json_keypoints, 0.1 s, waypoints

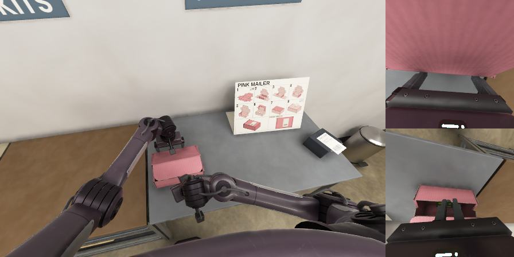R 367 -27 124, 45 13 -88, -27 96 1, 14. L 585 5 67, 10 0 -99, -2 100 0, 110. Base. Head -12 50. Camera 129 -18 771, 62 -13 -77, -20 -98 0
{"right": {"points": [313.0, -43.1, 230.3, 371.5, -43.7, 124.1, 362.1, -10.7, 124.3]}, "left": {"points": [572.9, 4.5, 186.2, 583.9, 70.0, 67.0, 586.8, -59.9, 66.8]}, "base": [0.0, 0.0, 0.000], "head": [-0.202, 0.881]}

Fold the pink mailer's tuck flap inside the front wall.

{"right": {"points": [311.3, -42.5, 260.5, 369.5, -43.3, 154.2, 360.1, -10.3, 154.3]}, "left": {"points": [573.4, 5.3, 185.8, 586.1, 70.6, 66.6, 587.1, -59.3, 66.3]}, "base": [0.1, 0.0, 0.000], "head": [-0.195, 0.881]}
